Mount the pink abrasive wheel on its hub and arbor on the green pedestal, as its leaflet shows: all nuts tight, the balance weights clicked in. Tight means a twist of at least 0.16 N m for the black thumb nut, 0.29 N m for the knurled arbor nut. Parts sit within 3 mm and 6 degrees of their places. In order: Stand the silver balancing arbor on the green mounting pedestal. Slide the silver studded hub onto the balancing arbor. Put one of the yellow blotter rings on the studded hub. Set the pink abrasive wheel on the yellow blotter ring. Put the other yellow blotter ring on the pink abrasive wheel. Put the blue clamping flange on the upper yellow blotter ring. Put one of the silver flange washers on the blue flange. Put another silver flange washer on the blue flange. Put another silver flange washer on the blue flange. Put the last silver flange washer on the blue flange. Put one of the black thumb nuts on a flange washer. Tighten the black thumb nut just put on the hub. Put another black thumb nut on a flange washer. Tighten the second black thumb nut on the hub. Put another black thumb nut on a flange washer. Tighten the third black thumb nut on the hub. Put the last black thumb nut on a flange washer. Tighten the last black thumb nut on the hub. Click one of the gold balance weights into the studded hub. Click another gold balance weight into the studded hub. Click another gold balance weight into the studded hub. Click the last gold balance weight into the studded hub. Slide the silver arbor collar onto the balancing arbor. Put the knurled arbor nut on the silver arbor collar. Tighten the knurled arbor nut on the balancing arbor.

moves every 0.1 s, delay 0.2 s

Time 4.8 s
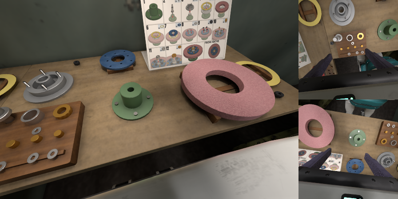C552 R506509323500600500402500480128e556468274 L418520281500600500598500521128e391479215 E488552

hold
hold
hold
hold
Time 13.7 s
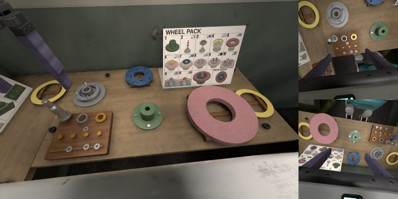C554 R516508322500600500400500491128e561468268 L435550292500600500600500510128e380495243 E495554

R522516496500519500500e533501498 L483511507500491500460
R532522495500528500500e544503497 L476517510500486500460
R539527494500533500500e550508497 L470521513500483500500
R542530493500536500500e553515499 L468523514500482500460
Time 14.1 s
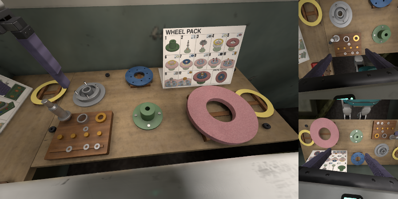C554 R523513321500600500401500511128e568468267 L430553294500600500598500519122e378497242 E495554

R542530493499537500500e553521501 L469524513501482500460
R543530493499537500500e551527503 L471525512501484501462
R543530493500537500500e548529499 L474524510500486501500
R543530493500537500500e544530495 L482521507500490500500
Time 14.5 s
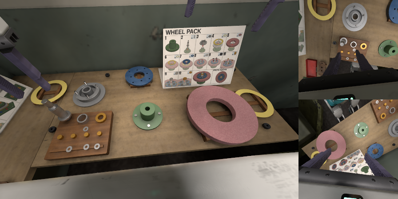C554 R541527318500600500421500562128e591474267 L416564300501600500589499546045e373505240 E495554

R542530493499537500500e540532494 L490517505501494500500
R541530493499536500500e537534493 L495510502e498507501
R540528493499534499500e532532490 Le499504501
R533523494499528499500
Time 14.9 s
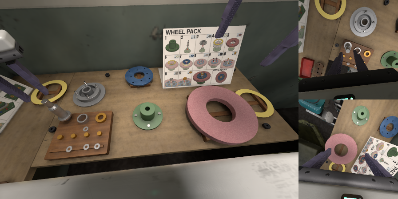C554 R560540315499600500468499595128e612488265 L409572303501600500582499557040e371510238 E495554

R523516496500520500500
R511508498500510499500e508511497
hold
hold
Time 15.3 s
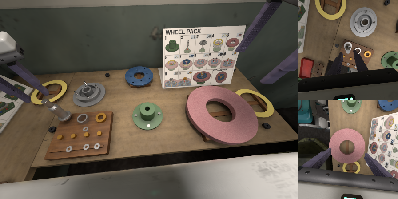C554 R573549313499600500505500600128e624500260 L409573303501600500582499557040e370511238 E495554

R500499500500500500500
L500501500
L500509501
L500517501499499501500e497510503
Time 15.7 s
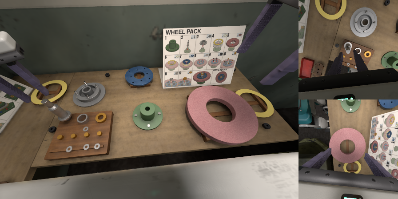C554 R573550312500600500506500600128e624501260 L409573303500600500582499557040e370511238 E495554

L500520500e497512504
L500519500500500500500
L500517500
L500515500
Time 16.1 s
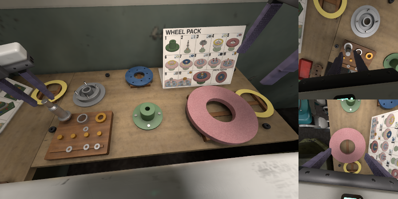C554 R573550312500600500506500600128e624501260 L409580303500600499582501558040e369514240 E495554

L500509500
hold
L500500500
L500500500500500500460
